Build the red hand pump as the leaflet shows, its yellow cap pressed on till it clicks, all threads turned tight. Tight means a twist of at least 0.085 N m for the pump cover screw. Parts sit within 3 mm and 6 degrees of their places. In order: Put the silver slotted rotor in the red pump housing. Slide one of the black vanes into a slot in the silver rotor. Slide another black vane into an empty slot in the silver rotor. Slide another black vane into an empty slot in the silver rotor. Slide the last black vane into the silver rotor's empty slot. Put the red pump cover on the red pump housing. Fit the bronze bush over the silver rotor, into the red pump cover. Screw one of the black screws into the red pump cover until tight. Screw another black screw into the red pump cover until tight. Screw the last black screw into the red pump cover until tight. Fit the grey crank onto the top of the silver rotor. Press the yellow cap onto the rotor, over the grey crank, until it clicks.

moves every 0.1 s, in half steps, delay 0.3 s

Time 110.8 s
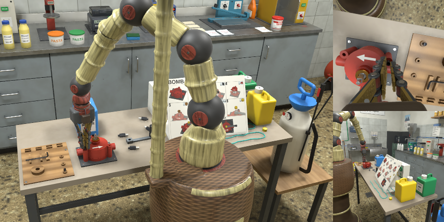C530 R425732574500600499417500444008e482577549

hold
hold
R504498499500548500500
R506498501500596500500
R508498500500624500500
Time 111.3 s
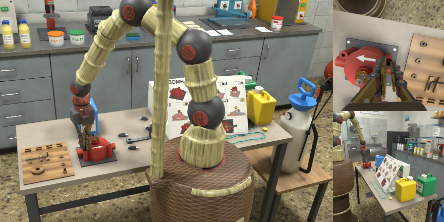C530 R425732574500600499417500444008e482578549

R508498500500626500500
R509498498500626500500
R509498498500626500500
R509498496500628500500
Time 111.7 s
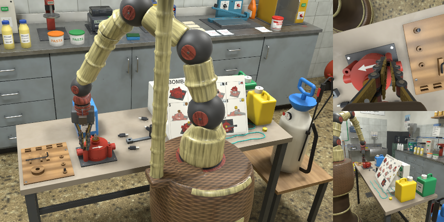C530 R426732574500600499400500493008e482578549

R507498493500628500500
R507498493500626500500
R506498493500626500500
R504498493498626500500
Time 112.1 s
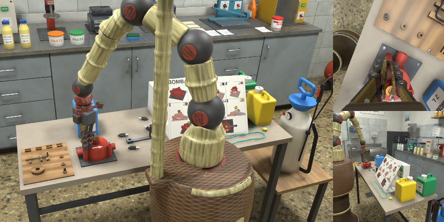C530 R427732573500600500430500572008e483577549

R504498493498626500500
R502498492498628500500
R500498492500628500500
R499498494500626500500
